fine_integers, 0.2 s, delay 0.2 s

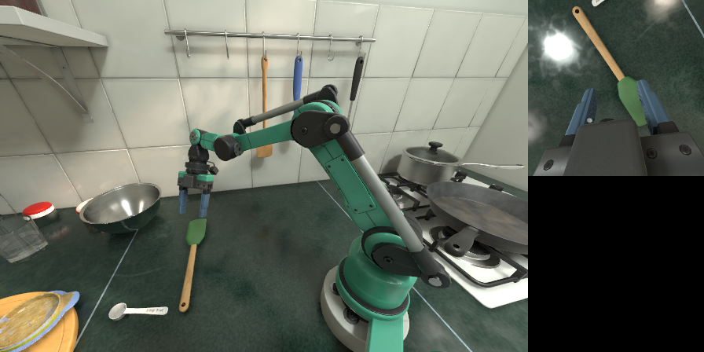R 397 62 119, -14 44 -89, 93 35 3, 46. Camera 50 264 414, 48 -73 -48, -83 -55 0
39674,6244,11872,-15482,-22613,-4115,4594

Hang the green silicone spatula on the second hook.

38698,9328,7259,-10191,-23912,-2967,4593
